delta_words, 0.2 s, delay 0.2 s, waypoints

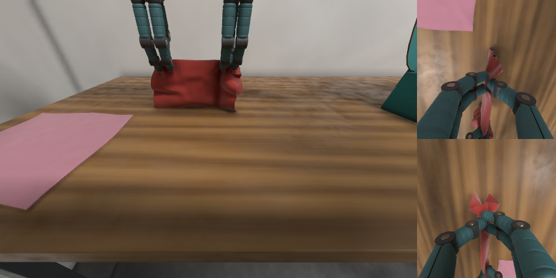R 42 33 313, 0 99 14, 0 14 -99, 0, tips 0 -8 144, 12 0 145, -12 4 146. L -89 33 317, 1 99 13, -1 -13 99, 0, tips 0 8 146, 12 -5 147, -12 -5 147. Base. Head 0 35. Camera 940, 0 57 82, 100 0 0

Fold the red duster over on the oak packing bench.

R down 13 near 19 tipaway 1t500520489i500485492m500483491 L down 7 near 15 tipaway 1t500474485i500520489m500519490 B500500500 E497499
